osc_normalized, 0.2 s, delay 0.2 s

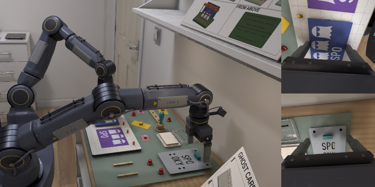R 691 -277 58, 14 0 -99, 0 -100 0, 110. L 412 87 41, 0 0 -100, -100 0 0, 107. Base. Camera 185 -1009 626, 31 87 -39, 95 -31 7

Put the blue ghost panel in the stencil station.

[0.000, 0.000, 0.000, 0.000, 0.000, 0.000, -1.00, 0.000, 0.000, 0.000, 0.000, 0.000, 0.000, -0.76, 0.000, 0.000, 0.000]
